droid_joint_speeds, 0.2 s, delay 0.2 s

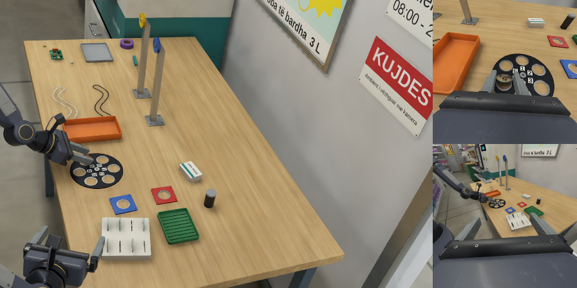R joints 40 -8 -3 127 61 76 50, 355 -237 245, 57 78 -27, 81 -58 2, 110. L joints 35 40 27 123 6 -38 134, 552 238 26, 85 -8 -53, -10 -100 0, 37. Torso joints 495. Camera 126 -936 1109, 48 62 -61, 85 -49 18

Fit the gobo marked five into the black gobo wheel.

[0.00, 0.00, 0.00, 0.00, 0.00, 0.00, 0.00, 0.00, 0.03, 0.02, 0.00, 0.04, -0.04, -0.05, 0.01, 0.68, 0.000]
